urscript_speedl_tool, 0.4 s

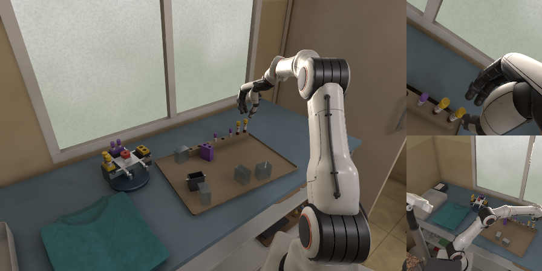R 219 558 1137, -3 100 5, -51 -5 86, 26, tips 21 43 176, 34 90 178, 9 90 178, -14 57 94, -30 55 84. Base. Camera 709, 1 52 85, 100 -1 0

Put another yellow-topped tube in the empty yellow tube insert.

speedl(in_tool([0.003, 0.000, 0.010, 0.00, 0.00, 0.00]), a=5)
rq_move(206)
set_thumb([0.000, 0.000, 0.000])
set_index([0.000, 0.000, 0.000])
set_middle([0.000, 0.000, 0.000])
set_ring([0.000, 0.000, 0.000])
set_little([0.000, 0.000, 0.000])
set_base([0.000, 0.000, 0.000])
